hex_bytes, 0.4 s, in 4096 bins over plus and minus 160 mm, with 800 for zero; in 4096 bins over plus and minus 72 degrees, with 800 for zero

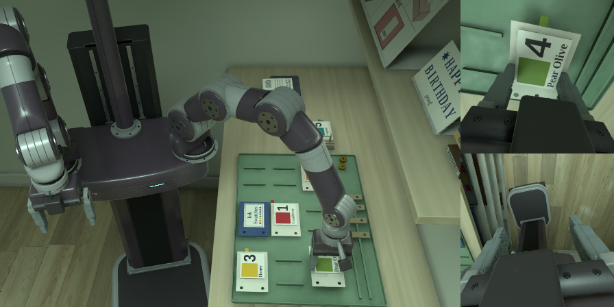R -382 814 653, 0 100 0, -98 0 -18, 94. L 228 1068 698, -1 100 0, 100 1 -5, 65. Base. Camera 1122, -2 69 73, 100 3 0

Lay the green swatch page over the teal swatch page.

7FA8047FE800800800000C3C8165EF800800800564800800800
